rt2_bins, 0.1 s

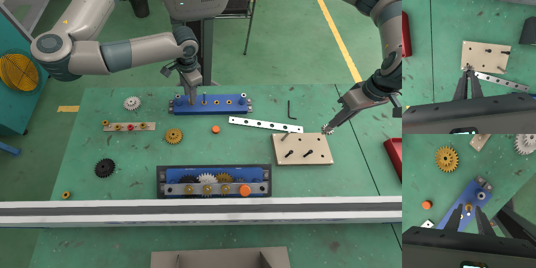R 433 -89 79, 0 0 -100, -94 -34 0, 39. L 692 378 154, 0 0 -100, 9 -100 0, 9. Base. Camera 933 -126 736, -44 7 -90, 18 98 -1

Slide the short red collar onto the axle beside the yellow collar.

0 131 114 136 128 128 124 178 118 116 135 128 128 128 255 128 128 128
